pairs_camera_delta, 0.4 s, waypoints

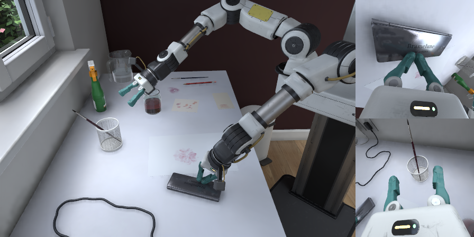R -177 -74 935, -74 67 -9, -51 -47 72, 72. L 76 181 811, -40 67 63, -86 -52 0, 0. Camera 635, -3 -83 -56

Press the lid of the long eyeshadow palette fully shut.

R: position x=+0 y=+0 z=-1 | L: position x=+21 y=-43 z=-39 rotation rx=+0.0 ry=-0.1 rz=+0.1 grip=+40
